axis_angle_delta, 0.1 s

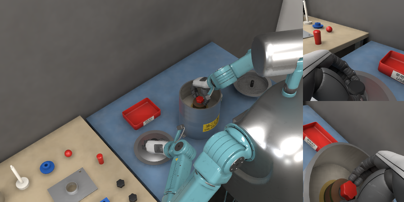R 439 4 177, 0 0 -100, 100 3 0, 41, tips 15 19 124, 21 75 125, 4 75 125. L 456 236 48, 62 -35 -71, -49 -87 0, 23, tips 15 -28 124, 20 -67 125, 4 -66 125. Base. Camera -305 686 1283, 58 -34 -74, -57 -82 -6

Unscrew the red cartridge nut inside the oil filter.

right position: 0.0 0.0 -0.3; rotation: 0.00 0.00 -1.00 22.0; gripper: 4.1; thumb: 0.0 0.0 0.0; index: 0.0 0.0 0.0; middle: 0.0 0.0 0.0
left position: 0.0 0.0 0.0; gripper: 0.9; thumb: 0.3 -2.4 -0.8; index: -0.1 1.7 -0.6; middle: 0.0 0.7 -0.3
base: 0.0 0.0 0.0
